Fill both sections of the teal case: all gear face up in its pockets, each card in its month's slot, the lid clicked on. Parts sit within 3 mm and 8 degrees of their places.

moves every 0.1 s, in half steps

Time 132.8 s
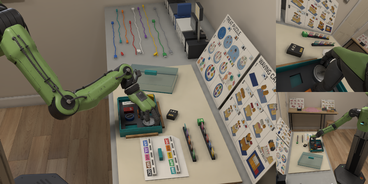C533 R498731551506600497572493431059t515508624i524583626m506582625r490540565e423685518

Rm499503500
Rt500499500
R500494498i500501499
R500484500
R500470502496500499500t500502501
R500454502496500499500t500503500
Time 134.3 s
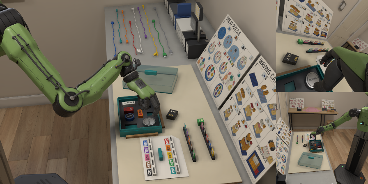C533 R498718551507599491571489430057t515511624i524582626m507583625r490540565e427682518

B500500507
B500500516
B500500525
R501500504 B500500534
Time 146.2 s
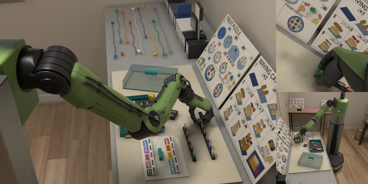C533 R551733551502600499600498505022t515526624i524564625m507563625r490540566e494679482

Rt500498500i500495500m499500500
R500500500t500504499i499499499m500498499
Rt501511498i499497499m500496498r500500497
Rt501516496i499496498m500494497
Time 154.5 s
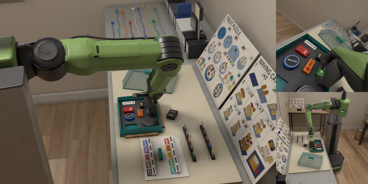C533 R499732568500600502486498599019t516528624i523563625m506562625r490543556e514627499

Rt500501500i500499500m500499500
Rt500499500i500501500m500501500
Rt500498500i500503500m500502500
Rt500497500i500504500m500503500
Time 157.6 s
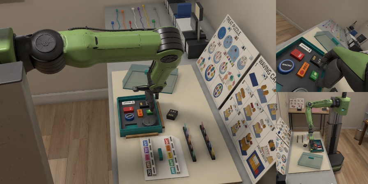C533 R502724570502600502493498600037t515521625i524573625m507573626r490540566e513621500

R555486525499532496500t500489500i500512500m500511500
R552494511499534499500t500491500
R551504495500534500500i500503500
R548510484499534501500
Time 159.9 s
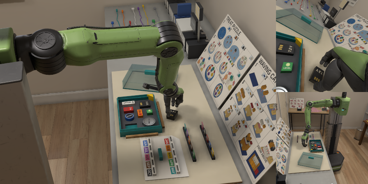C533 R523728565500600500543500590057t515511625i524583626m507583626r490540566e513618503

R500526500e500528500
R501530501e500532500
R501522501e500522500
hold
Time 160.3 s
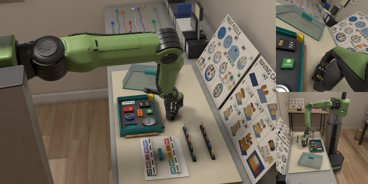C533 R523733565500600500543500590057t515511625i524583626m507583626r490540566e513624503

hold
Rt500501500i500499500m500499500
Rt500505500i500495500m500495500
hold
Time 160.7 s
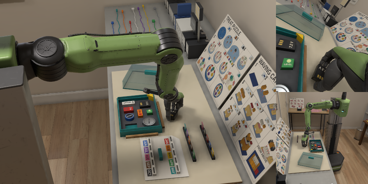C533 R523733565500600500543500590054t515512625i524581626m507581626r490540566e513624503

Rt500505500i500495500m500494500
Rt500504500i500495500m500494500
Rt500504500i500495500m500494500
Rt500499500i500494500m500499500
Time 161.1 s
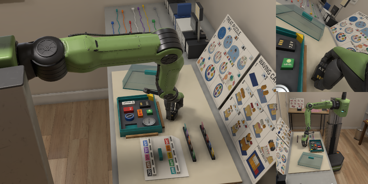C533 R523733565500600500543500590044t515516625i524575626m507575626r490540566e513624503

Rt500505499i500498500m500498499
Rt500512498i499497499m500496498r500500498
Rt501517497i499495499m500493498r500500497
Rr500500497
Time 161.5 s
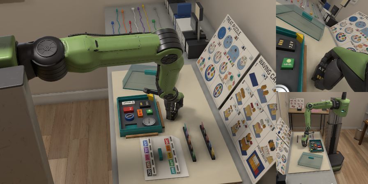C533 R523733565500600500543500590043t515517624i523575626m507575625r490540564e513624503

Rt501515498i500492499m499491498r500500497
Rr500500497
Rr500500497
hold
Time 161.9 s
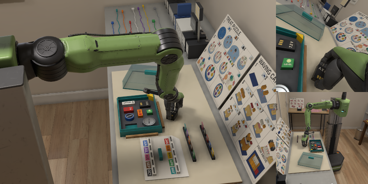C533 R523733565500600500543500590042t515517624i524574626m506574625r490540560e513624503

Rt501516497r500501497
R499494499
R499480499e500480500
R500462500m500492498r500501499e500464500
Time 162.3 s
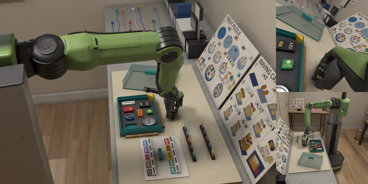C533 R523731565500600500543500590042t515517624i524574626m506574625r490541557e513622503

R500448500e499454504
R499442499e499450504
R499444499r500501499e499452504
R497450497500500500500e500454500
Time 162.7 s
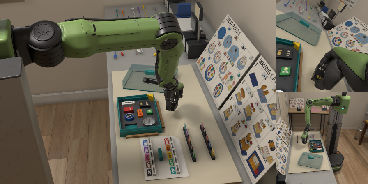C533 R523720566500600500543500590042t515517624i524574626m506574626r490543556e513612504

R499464496e501466496
hold
hold
hold
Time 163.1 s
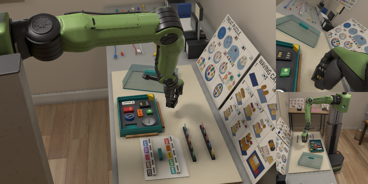C533 R523717565500600500543500590042t515517624i524574626m506574626r490543556e513607503

hold
hold
R483502491508512500500
R468506484516524502500
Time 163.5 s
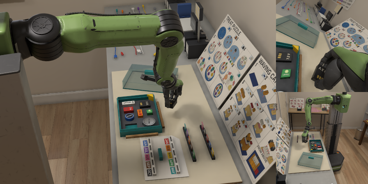C533 R521718564500600504548497588042t515517624i524574626m506574626r490543556e513609501

R458510477517530503500
R457508478516530502500
R455508479513532502500
R455508482510532502500
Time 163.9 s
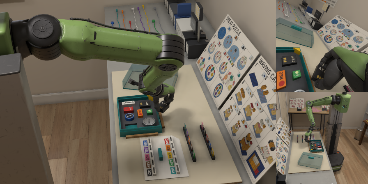C533 R512719560501599514567489574042t515517624i524574626m506574626r490543556e514621487

R454508481508534503500
R454508481506534503500
R454508481503534503500
R452508479500534503500
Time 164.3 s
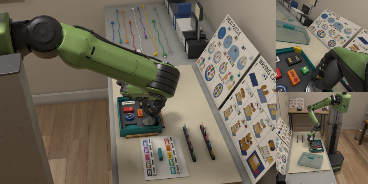C533 R502721556503598517583488554042t515517624i524574626m506574626r490543556e508637477

R452508479497534506500t502516497i499493498
R451508481496534507500
R449508479493532507500
R449508479490532507500
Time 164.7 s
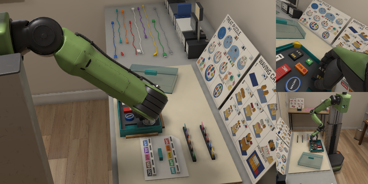C533 R492723552502599513594494533042t516517624i524574625m506574625r490543556e499653473

R451508478487532507500
R451508478484528507500
R458508482486522505500
R466506488489518505500
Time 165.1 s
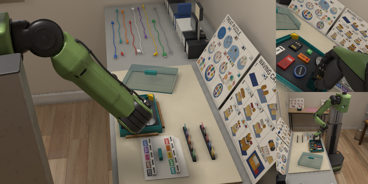C533 R482724548499600503599501515042t516517624i524574625m506574625r490543556e487665474

R479502493493510504500
R490500496496504501500
hold
hold
hold
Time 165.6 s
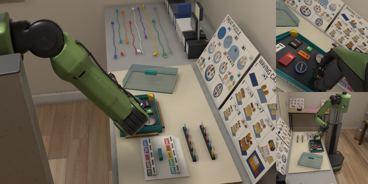C533 R480725547498600500599502512042t516517624i524574625m506574625r490543556e484668475

R499514501500498503500
R497528503499498504500
R499530501499498504500t500515497
R500524500500498503500
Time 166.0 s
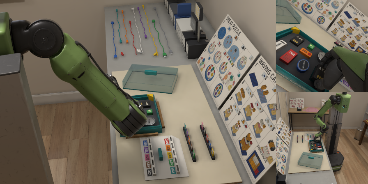C533 R480728547496600500599504512042t516517624i524574625m506574625r490543556e483669475

R500516500500498503500
R500510500
R500506500
hold
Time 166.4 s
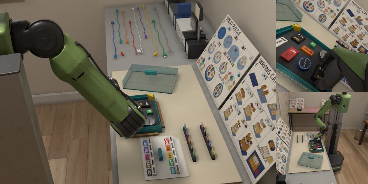C533 R480732547494600499599506514042t515517624i524574625m506574625r490543556e482670474

hold
hold
hold
Rt500512499i499495500m500495499
Rt500504500i500498500m500498500
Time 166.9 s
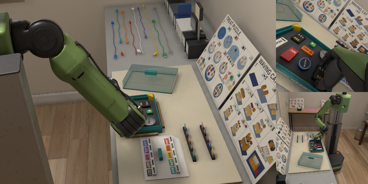C533 R480732547495600499599505514042t515517624i524574625m506574625r490543556e482669474

Rt500499500i500501500m500501500
Rt500498500i500502500m500502500
R499502501t500497500i500504500m500504500
Rt500497500i500504500m500504500
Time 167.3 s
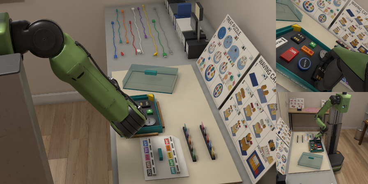C533 R480732547495600499599505513046t516514624i524576625m506575625r490543556e482669474

hold
Ri500503500m500503501
Rt500496500
hold
Rt500495499i500502500m500503500
hold
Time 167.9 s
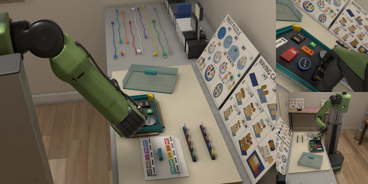C533 R480732547495600499599505513050t515514624i524580625m506579625r490543556e482669474

Rt500494500
hold
Ri501501500
Rt500494500
R500492500t500494500m500502501e499490499
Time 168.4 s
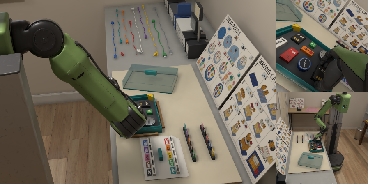C533 R480732547495600499599505513052t516513624i524580625m506579625r490543556e482670474

R500476500e499474499
R500460500i499499500e500460500
R497458500m500499500e500458500
R499468499t500504500m500500499r500498504e500468500
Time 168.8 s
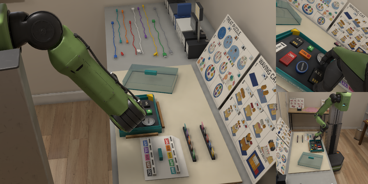C533 R480725547494600499599506513058t515508624i524580625m506581626r490543556e482663474

Rt500505500r500499505
Rr500499505
Rt499503500i500501500r500499506
hold
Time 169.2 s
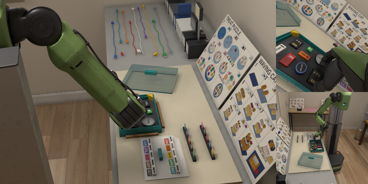C533 R480723547494600499599506513053t515512624i523580625m506581625r490541562e482661474

Rr500499503
B500500498
Rr500500501 B500500487
B500500469
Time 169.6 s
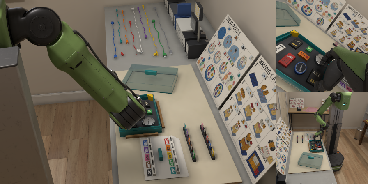C533 R481723546494600499599506512052t515513624i524580625m506581625r490540565e482661473

R501500499 B500500454
B500500450
B500500458
B500500476
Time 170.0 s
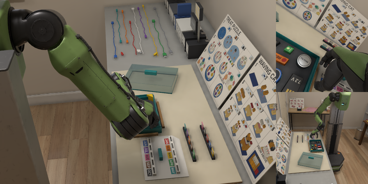C533 R493723534494600500600506499052t515513624i523580625m506581625r490540566e484661461

hold
R498500503
hold
hold
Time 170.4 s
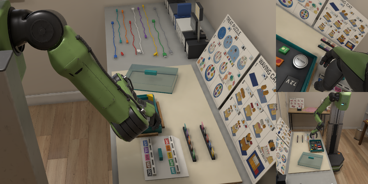C533 R494723533494600500600506498052t515513624i523580625m506581625r490540566e484661460

hold
R514506475492496497500
R527512451485492494500
R535516434479492491500
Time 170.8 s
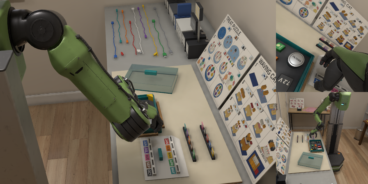C533 R497724528497600495600503501052t515513624i523580625m506581625r490540566e486659458

R534514435480492493500
R521510459486494495500
hold
R500500500
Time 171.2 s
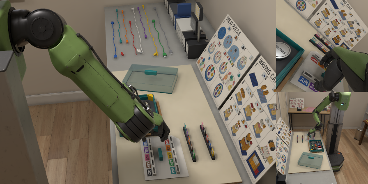C533 R501727518501599485600500505052t515513624i523580625m506581625r490540566e489656454

hold
R501500496498500499500t500504500i500496500m500496500
R513506470492498497500t500512500i500488500m500489500
R525510447484494495500m500489500
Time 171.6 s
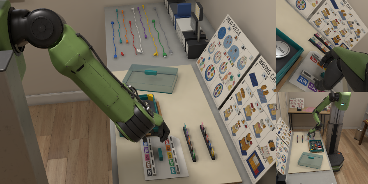C533 R502727516502598483600499505042t515518624i524575625m506576625r490540566e489655453

R528510443482492494500t500501500i500501500m500500501
R524508455485494496500t501505499i500499500m500498500r500500499
R515504474t500503500i500496500m500496500r500500501
R506502489496498499500i500496500r500500501
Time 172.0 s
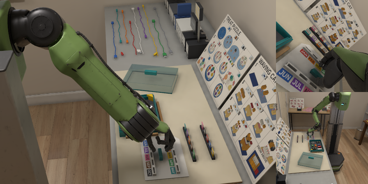C533 R507729506505596473600497509030t515525624i524570625m506570625r490540566e491652450

Rt500499500i500501500m500499500
R498498499500500500500t500505499i500498500m500497499r500500499
Rt500501500m500499500
R500500500t500503500i500499500m500498500
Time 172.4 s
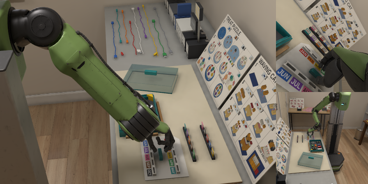C533 R507729506506596473599497510025t515528624i524568625m506567625r490540566e492652449

R500502500t500498500m500501500
R500510500499502502500t500504500i500498500m500498500
R498518499t500499500i500499500m500501500r500500501
R498520499500502503500
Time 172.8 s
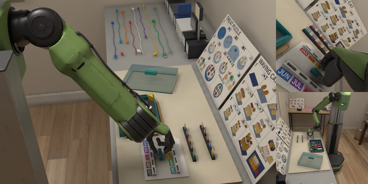C533 R507731506504596472600498509022t515529624i524566625m506566625r490540566e491653450

R500516500500500503500
R500512500
R500508500
R500506500t500498501
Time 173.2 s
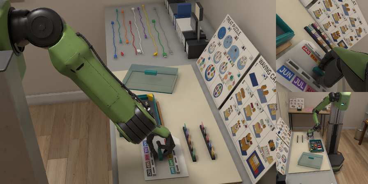C533 R507733505503596472600500509024t515528624i524567625m506567625r490540566e489654450

R500502500500500500500
Rt500502500i500499500m500499500r500500499
Rt501507498i500497499m500496499r500500497
Rt501509498i500496499m500495499
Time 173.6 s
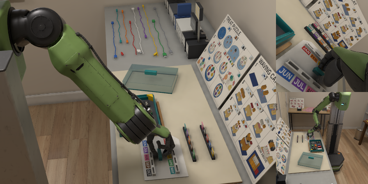C533 R507734506503596472600500509018t515531623i523564624m506565624r490540564e489654450

Rt500497501i500502501m500501501r500500501
Rm500503501
Rt499494501
Rt500501500i501500501m500497500
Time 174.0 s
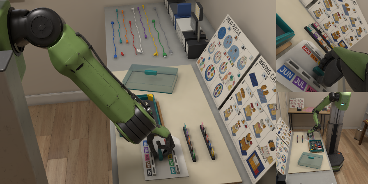C533 R507734505503596472600500509022t515529624i523565625m506566625r490540566e489654450

Rt500505500i501496500m500495500
Ri500496500m500495500
Rt500504500i500495500m500495500
Rt500504500i500495500m500495500
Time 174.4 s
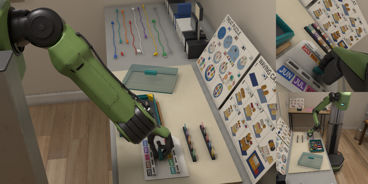C533 R508733505503596472600500509012t515533624i524561626m506560625r490540566e489654450

Rt500499500i500495500m500495500
Ri500494500m500499500
Rt500504499i500498499m500498499
Rt501512497i499497498m500496498r500500498
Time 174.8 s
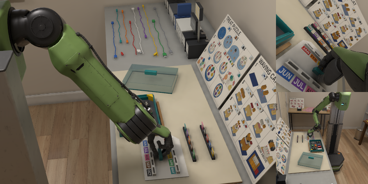C533 R508733505503596472600500509010t515533624i524558626m506558626r490540566e490654450

Rt502518494i499494497m500493496r500500497
Rt502518494i498492497m499492496r500500497
Rr500500497
Rt501515495i499493498r500500497
Rt501512496i499494498m500494497r500500497
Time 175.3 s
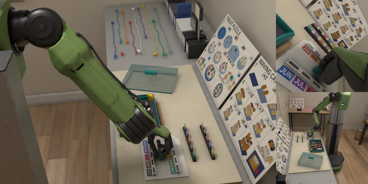C533 R508734505503596472600500509008t515534624i523558625m506558625r490540561e489654450

Rt502514496m500493497r500500497
Rt502517494i499492497m500492496r500501497
R498494499e498494499
R498480499r500501498e498480499
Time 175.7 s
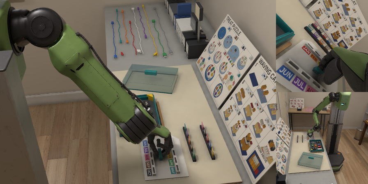C533 R507733505503596472600500509008t515535624i524557625m507558625r490541558e489654450

R500468500t501512496i499495498m499494497r500501498e499468502
R500468500e499468502
R499478502r500501499e499480502
Rt501515496i498493498m500492497
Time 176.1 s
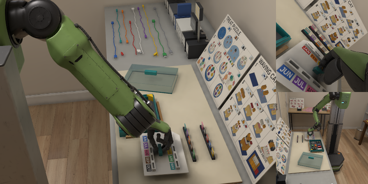C533 R507728505503596472600500509008t515535624i524558625m506558625r490542556e489648450

Rt502516494i498492497m500492496
R500500500
Ri499491497m499491496
hold
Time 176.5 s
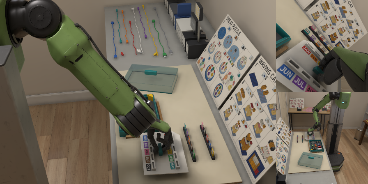C533 R507728505503596472600500509008t515535624i524558625m507558625r490543555e489648450

R496478482501494498500
R492450461501484496500
R489438452501480496500
R487446458500482497500
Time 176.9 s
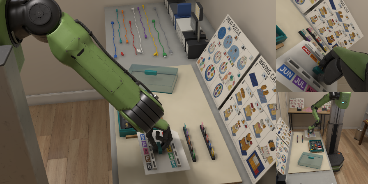C533 R506719499507596473598498518008t515535624i524558625m506558625r490543555e496639444

R491464473498488499500
R493482490
R497494498
hold
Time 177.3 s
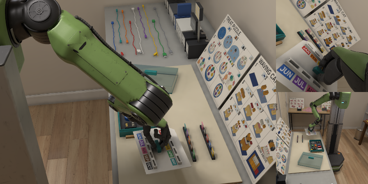C533 R505715496509596473597497523008t515535624i524558625m506558625r490543555e499632442

hold
hold
B504500502
B512500508
